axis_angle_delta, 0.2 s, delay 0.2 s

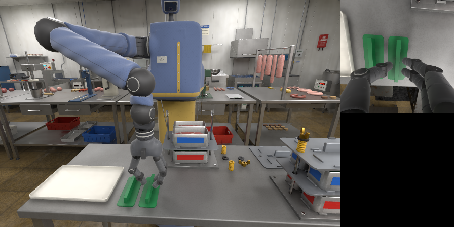R 752 2 54, -1 2 -100, -8 100 2, 23, tips 0 -23 176, 15 22 178, -15 22 178. Base. Camera 1257 168 485, -94 -15 -31, -15 99 -2

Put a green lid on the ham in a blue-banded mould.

position: -0.2 0.0 -2.2; rotation: -0.37 -0.58 0.73 0.6; gripper: 2.3; thumb: 0.0 0.0 0.0; index: 0.0 0.1 0.0; middle: 0.0 0.1 0.0
base: 0.0 0.0 0.0
